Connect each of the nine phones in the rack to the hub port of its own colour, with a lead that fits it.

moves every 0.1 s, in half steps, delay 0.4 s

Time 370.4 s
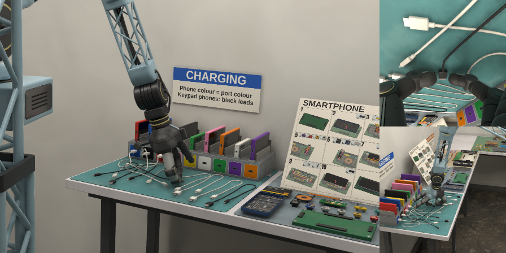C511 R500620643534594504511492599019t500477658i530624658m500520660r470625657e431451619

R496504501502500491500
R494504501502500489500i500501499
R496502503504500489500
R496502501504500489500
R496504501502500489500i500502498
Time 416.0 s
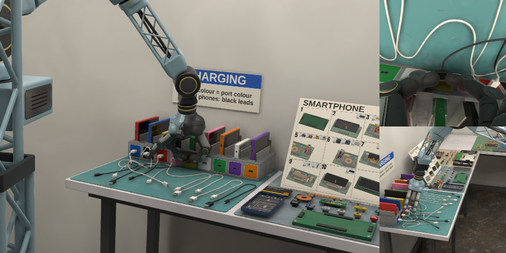C511 R507613676507597521405500531008t500483658i530626655m500514661r470630652e434461623

hold
hold
hold
R499500504
hold
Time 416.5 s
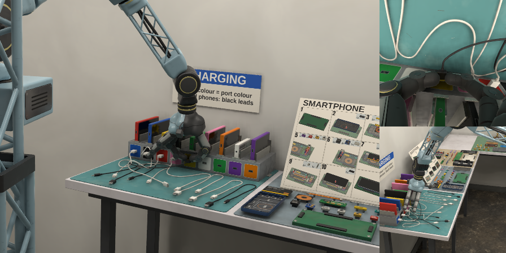C511 R507613676507598521405500532008t500482658i530626655m500514661r470629652e434461623

R501500504
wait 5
R501500504502502498500
R500500502505502497500
R502502502505500497500
R502502502505500497500r500494506
R500500502505502497500r500491509
R500500502506502499500r500493506
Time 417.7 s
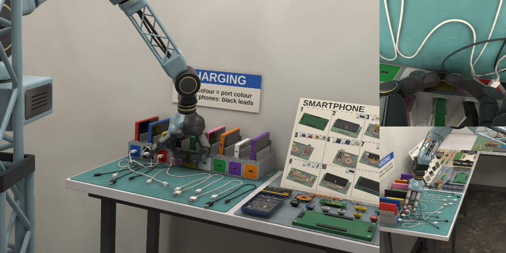C511 R507613676508597522405500532008t500482658i530626655m500514661r470630652e435460622

R502500502500500500500r500494505
R503498504496500501500r500504496
R501498504495502503500
R501500504495504503500
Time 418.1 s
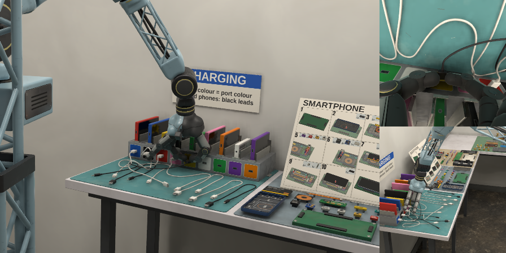C511 R507613676510596526405501532008t500482658i530626655m500514661r470626656e438458620

R501498504494502501500r500506494
R501498504492500502500r500506494
R501500504493500504500r500506494
R501500504
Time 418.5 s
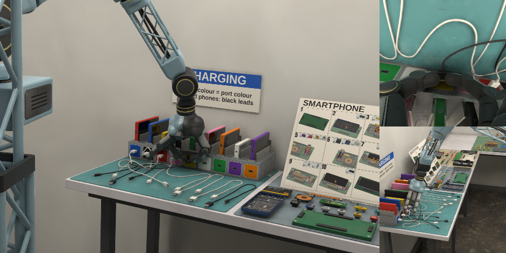C511 R507613676508597524405500531008t500483658i530626655m500514661r470624657e436460622

R501500504r500501498
R501500504504502499500r500497503
R500502502505502497500
R500502502505502497500
